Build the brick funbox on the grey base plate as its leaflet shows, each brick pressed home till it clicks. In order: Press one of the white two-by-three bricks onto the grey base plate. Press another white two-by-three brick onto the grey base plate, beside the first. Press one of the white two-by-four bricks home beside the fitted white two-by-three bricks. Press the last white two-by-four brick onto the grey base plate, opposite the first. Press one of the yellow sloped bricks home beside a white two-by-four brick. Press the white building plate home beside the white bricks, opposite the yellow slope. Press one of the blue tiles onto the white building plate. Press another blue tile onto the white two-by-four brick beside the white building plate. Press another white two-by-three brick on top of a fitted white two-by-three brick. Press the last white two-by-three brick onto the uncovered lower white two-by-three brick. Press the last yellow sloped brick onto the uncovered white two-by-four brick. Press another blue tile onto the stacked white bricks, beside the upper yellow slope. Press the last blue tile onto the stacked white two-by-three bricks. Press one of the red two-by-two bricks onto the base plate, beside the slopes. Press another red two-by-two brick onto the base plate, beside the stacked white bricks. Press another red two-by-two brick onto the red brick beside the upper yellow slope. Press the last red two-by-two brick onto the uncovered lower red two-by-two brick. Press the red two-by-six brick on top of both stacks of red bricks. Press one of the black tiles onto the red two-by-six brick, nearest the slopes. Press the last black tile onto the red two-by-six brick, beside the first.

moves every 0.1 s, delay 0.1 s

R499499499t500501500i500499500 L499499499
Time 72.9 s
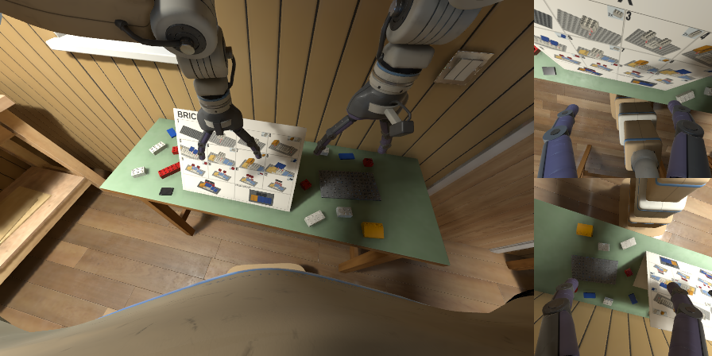C557 R543573320500600500400500497126t500426646i500574647e587489290 L471588329500600500600500503126t500575646i500426647e429500297 E498556

R502505498t500512500i500488500 L496494498
R506515496 L491486498
R511530495500501500500t500511500i500489500 L479478498
R517546494500502500500t500507499i500490499 L463472497
R521556492t500506500i500489500 L450471497
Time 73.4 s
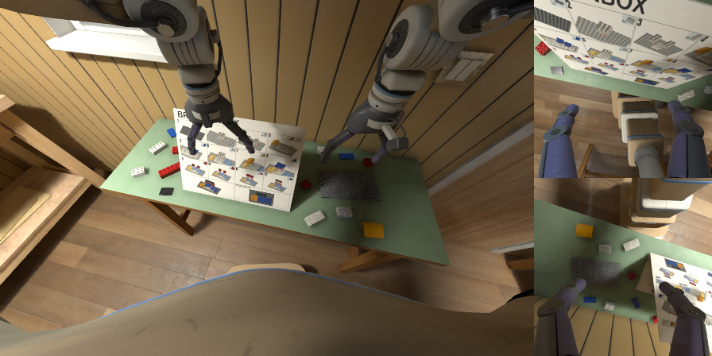C557 R548587319500600499400500498104t500439646i500560647e592496294 L462580328500600500600500503126t500575646i500426647e421495294 E498556

R521558492501502500500t500505500i500489500e515534512 L444473497
R522558492501502500500t500506500i500488500e513536511 L443475497
R522560491501502500500t500507500i500490500e517546510 L444477496
R521558492501502500500t500508500i500496500e518551507 L455482496
R521558493501502500500t500508500i500496500e516555503 L468487497
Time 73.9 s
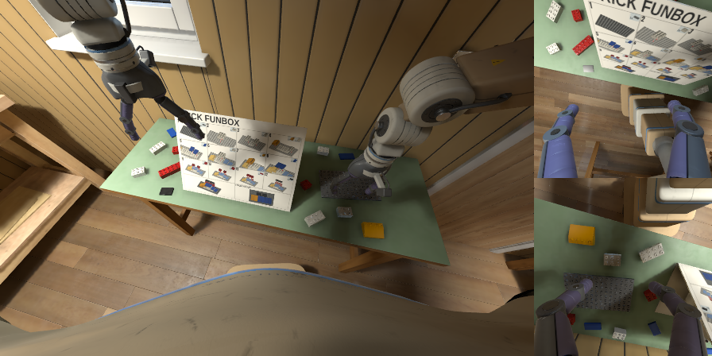C557 R560619315500600499400500501078t500449646i500544647e601519299 L434567327501600500600499503126t500575646i500426647e401488283 E498556

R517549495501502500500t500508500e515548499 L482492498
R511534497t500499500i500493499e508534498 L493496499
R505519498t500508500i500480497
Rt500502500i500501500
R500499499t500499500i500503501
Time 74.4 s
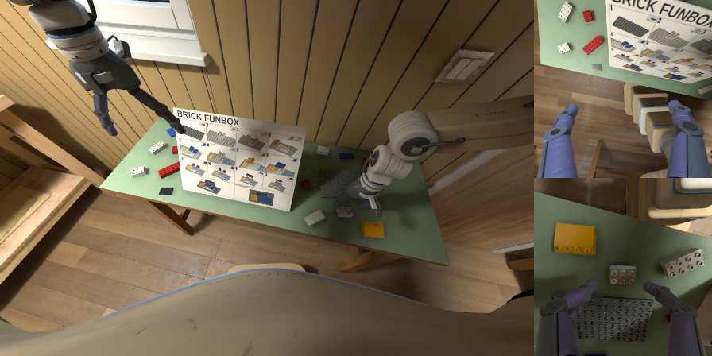C557 R565636314500600500400500503057t500458646i500532645e605534299 L429565327500600500600500503126t500575646i500426647e399487281 E498556

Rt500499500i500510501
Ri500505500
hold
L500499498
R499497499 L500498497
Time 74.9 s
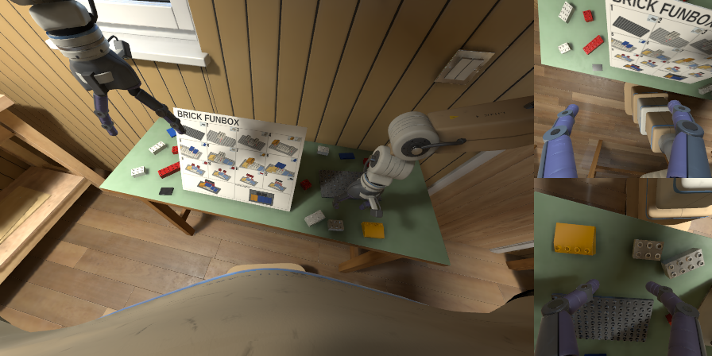C557 R565636314500600500400500503068t500457646i500542647e605534299 L429565327500600500600500503126t500575646i500426647e399487281 E498556

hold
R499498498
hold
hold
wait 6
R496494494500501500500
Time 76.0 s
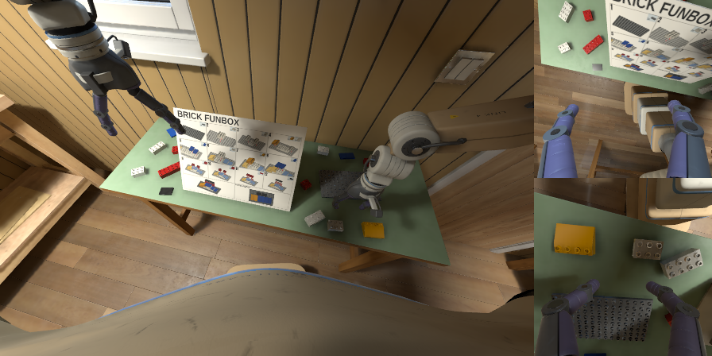C557 R565636314500600500400500503068t500457646i500542646e605534299 L429565327500600500600500503126t500575646i500426647e399487281 E498556

R490491488
R481493478500502500500
R475498471500503500500
R479504476
R487508485499501500500
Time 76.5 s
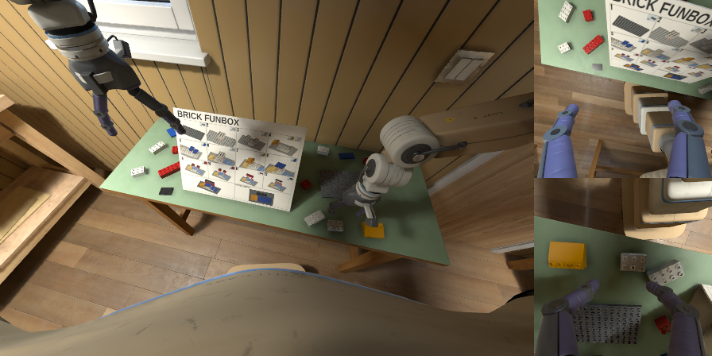C557 R556634304500600501400500507068t500457646i500542646e600535302 L429565327500600500600500503126t500575646i500426647e399487281 E498556

R494506492
hold
hold
hold
hold
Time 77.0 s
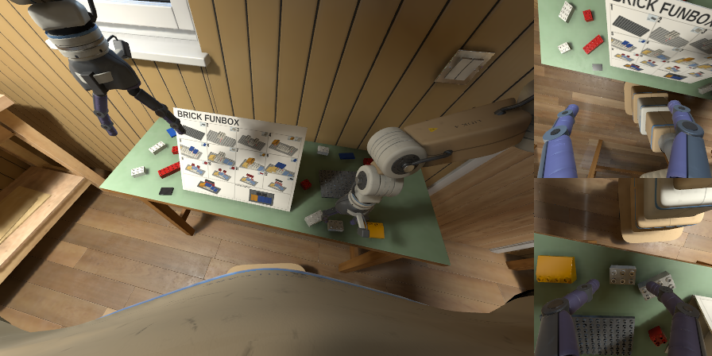C557 R554636302500600499400500507068t500457646i500542646e598536303 L429565327500600500600500503126t500575646i500426647e399487281 E498556

R500499499
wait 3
R501506499501500500500t500505500i500495500
R501513499
R500515499t500505500i500495500
R500514499t500505500i500495500
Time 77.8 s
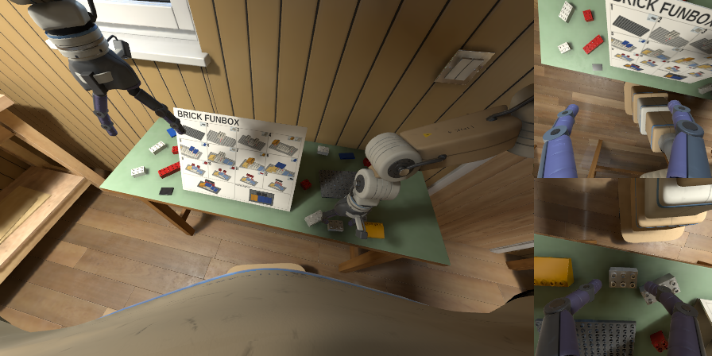C557 R554641302500600500400500507059t500462646i500538647e598540303 L429565327500600500600500503126t500575646i500426647e399487281 E498556

R500511499t500505500i500495500
R500506499t500505500i500495500
R500502499t500505500i500495500
Rt500506500i500495500
Rt500506500i500495500
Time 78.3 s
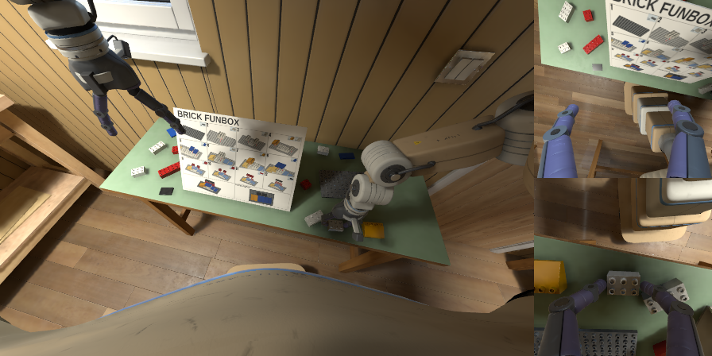C557 R554645302500600500400500507046t500469646i500532647e598543303 L429565327500600500600500503126t500575646i500426647e399487281 E498556

Rt500501500i500499500
R500498499t500510497i500485496
R500494499t500519493i500471490
R500489499t500526490i500462485
R500484499500501500500e502486501
R501480501t500525491i500462485
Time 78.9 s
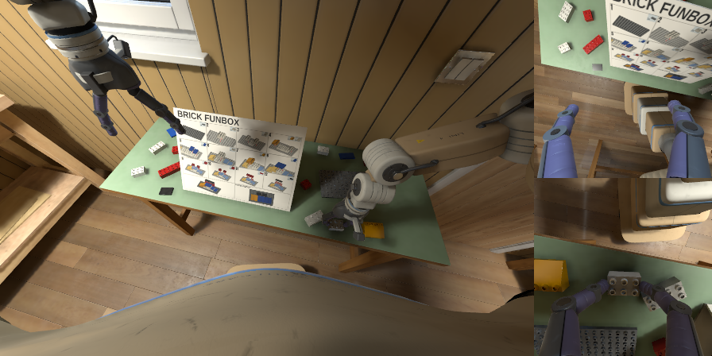C557 R554642302500600500400500507041t500472646i500530646e598540303 L429565327500600500600500503126t500575646i500426647e399487281 E498556

R506479510500500500500
R513481522
R522485537
R528492547
R531496551500499500500
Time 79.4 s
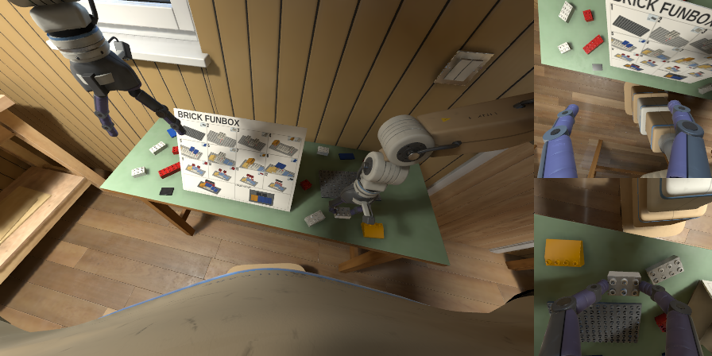C557 R562634314500600500400500508041t500472646i500530646e604533300 L429566327500600500600500503126t500575646i500426647e399487281 E498556

R531499552e496496503
R530503550
R527507546
R518511532502499499500
R510514517
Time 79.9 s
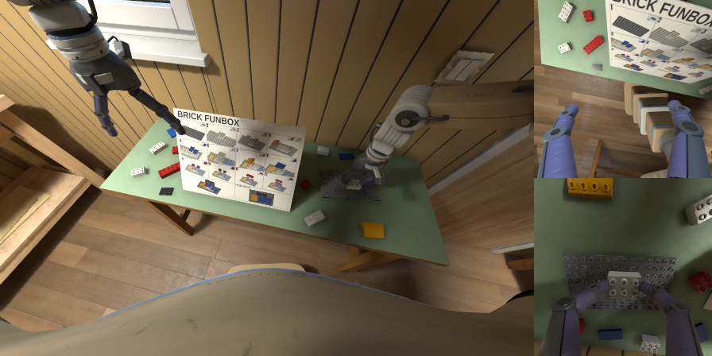C557 R577636341499600499400499507041t500472646i500530646e599535302 L429565327500600500600500503126t500575646i500426647e399487281 E498556

R504509506
hold
hold
hold
hold
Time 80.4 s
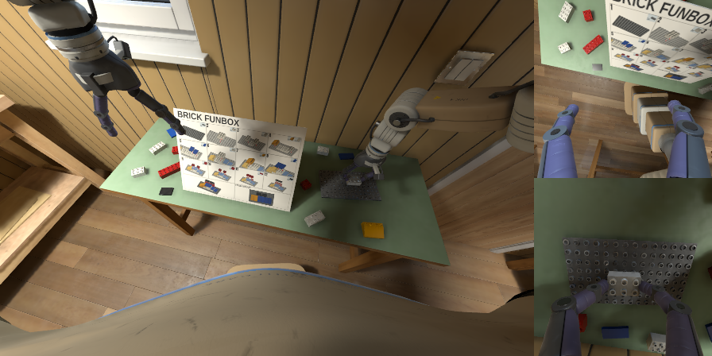C557 R579639344500600501400500506041t500472646i500530646e598537303 L429565327500600500600500503126t500575646i500426647e399487281 E498556

hold
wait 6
R499501498
R499504498
R500505498
R500505498
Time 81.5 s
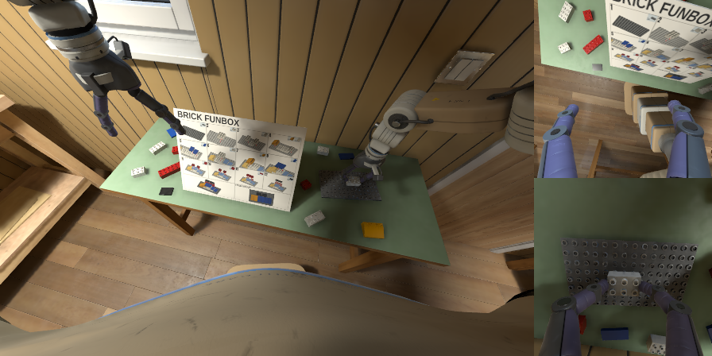C557 R579641343500600501400500506041t500472646i500530646e598538303 L429565327500600500600500503126t500575646i500426647e399487281 E498556

R500504499
R500503499
hold
hold
hold
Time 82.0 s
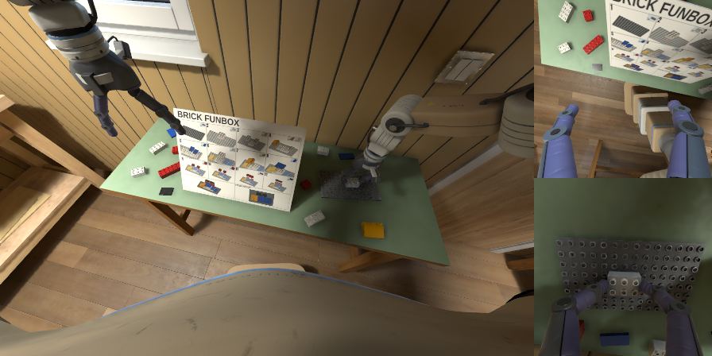C557 R579643344500600501400500506041t500472646i500530646e597539303 L429565327500600500600500503126t500575646i500426647e399487281 E498556

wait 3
R499502498
R499505498
R499507498
R500509498
R500510499499500499500
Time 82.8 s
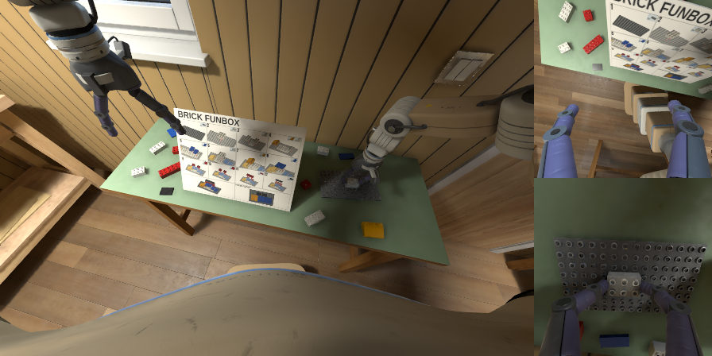C557 R579644344500600501400500506041t500472646i500530646e597541304 L430565327500600500600500503126t500575646i500426647e399487282 E498556

R499509498499500498500
R500509498500500501500
R501508498500500505500i500465487
R501503498500500503500
R501498498500500499500
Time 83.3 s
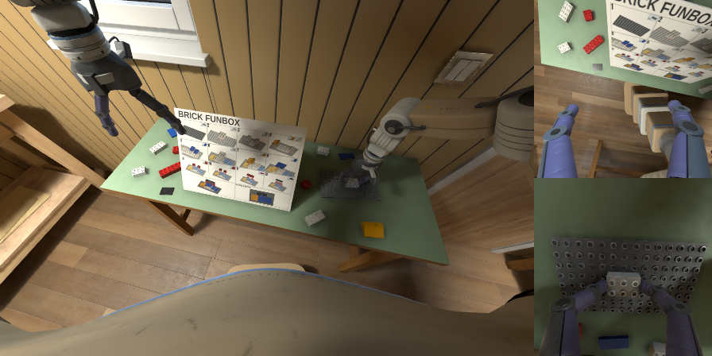C556 R579644344498600501400498506041t500472645i500529645e598541303 L430566327500600500600500503126t500575646i500426647e399487282 E498556

R500498498
Re499503500
hold
hold
E500498
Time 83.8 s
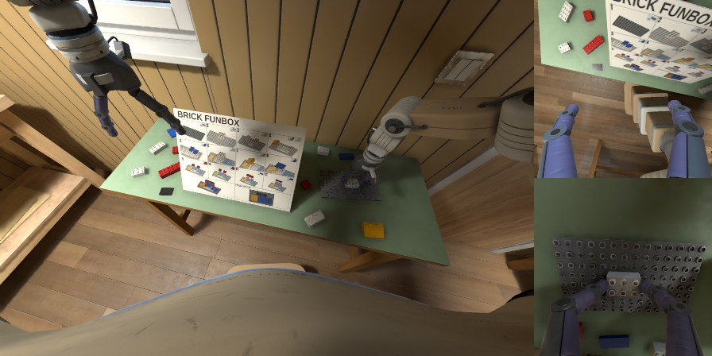C557 R579644344499600501400499506041t500472645i500529645e598541303 L429565327500600500600500503126t500575646i500426647e399487281 E498556

E503487
E507471
E508464
E506471
hold
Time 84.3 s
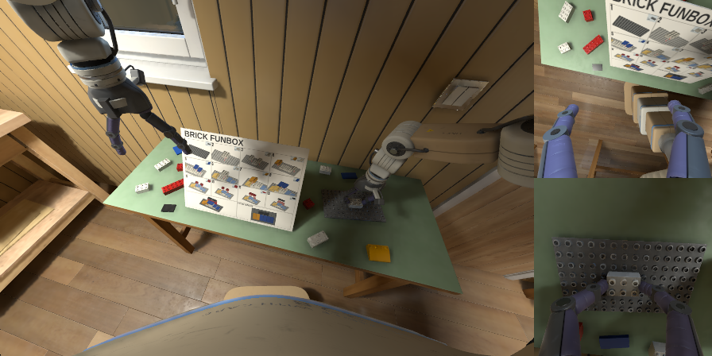C549 R582646339499600501400499509041t500472645i500529645e600543298 L432568327500600500600500501126t500575646i500426647e400489282 E500549

hold
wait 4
Rt500520494i500472491
R499498498t500507498i500490498
R499497498t500499500i500501500
R500496499t500497500i500503500
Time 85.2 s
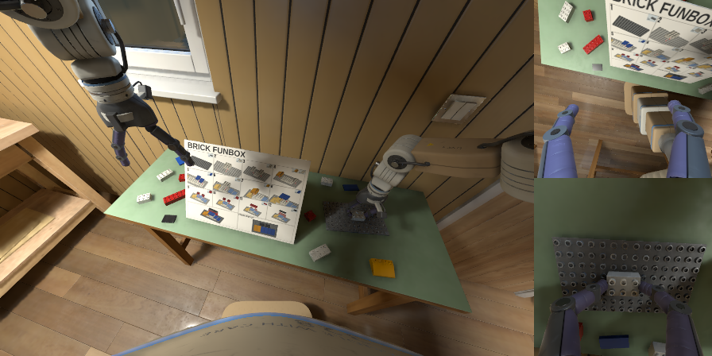C548 R582647338499600501400499509043t500470646i500530646e600543297 L432568327500600500600500500126t500575646i500426647e400490282 E500548

R500493499t500495500i500505500
R499489499t500487500i500512500
R499485499
R500481499t500492500i500507500
R500478499t500498500
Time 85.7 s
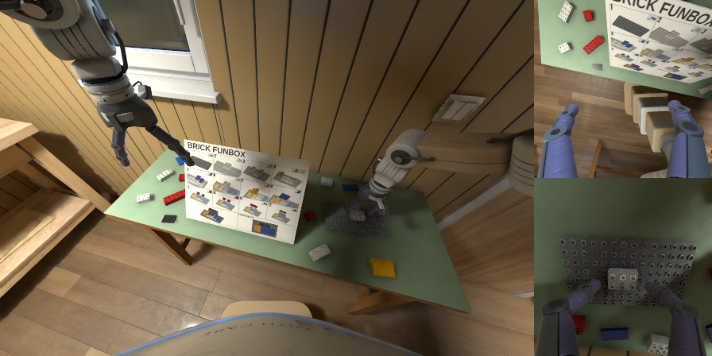C548 R582641338500600501400499509068t500457646i500542646e602540296 L432568327500600500600500500126t500575646i500426647e400490282 E500548

R500477499
R500485498
Ri500500501
R499498499
hold
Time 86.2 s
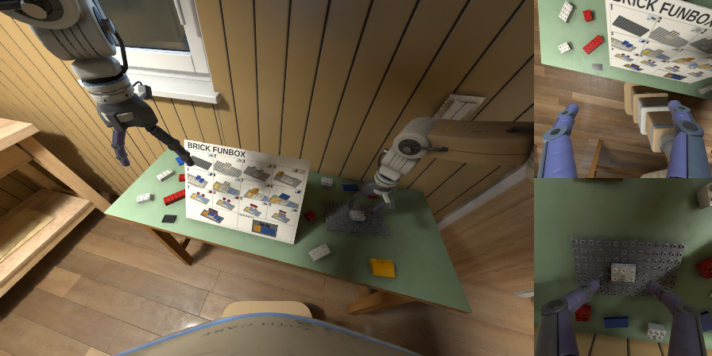C548 R582635338500600501400499509068t500457646i500542647e603536296 L432568327500600500600500500126t500575646i500426647e400490282 E500548

hold
B503504505
B509511514
B515519524
B520527533
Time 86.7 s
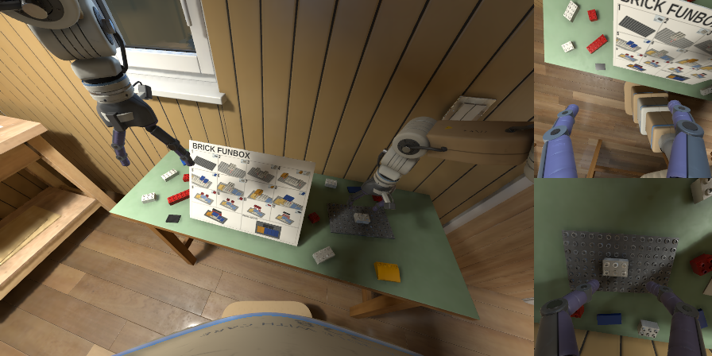C548 R581635339499600501400499509068t500457646i500542647e601536297 L432568327500600500600500500126t500575646i500426647e399490283 E500548

B525535541
B529541548
B533545555
B535549559
B537552563
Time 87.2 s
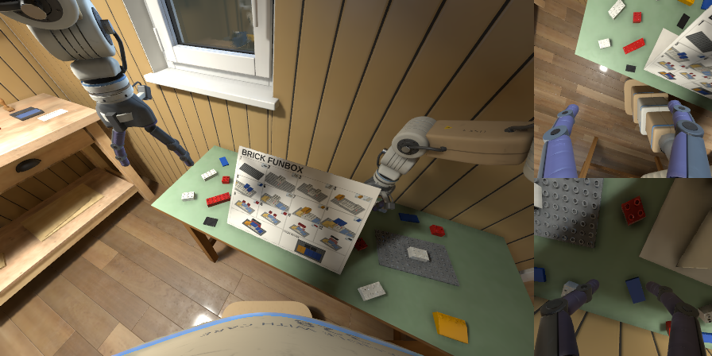C548 R582635339499600501400499509068t500457646i500542647e602536296 L432568327500600500600500500126t500575646i500426647e399490282 E500548

B537553563
B538554565
B536551561
B535549559
B532545554
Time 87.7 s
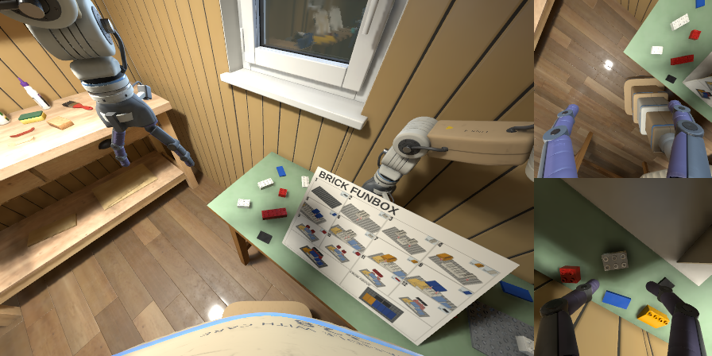C548 R583635338500600501400500509068t500457646i500542647e603536295 L433568326500600500600500500126t500575646i500426647e400489281 E500548

L500499498 B528539546
R501498498500500500500 B525533540
R501499498 B519525531
B513518521
B507510512
